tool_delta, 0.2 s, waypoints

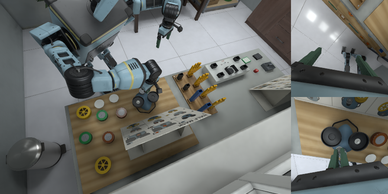R 70 705 384, -1 100 0, -70 -1 -71, 8. L 175 647 746, -1 100 0, -64 -1 -77, 110. Base. Camera 839, 7 90 43, 100 -8 0

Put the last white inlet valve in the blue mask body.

R533481504500501500492 L500500500 B500500500
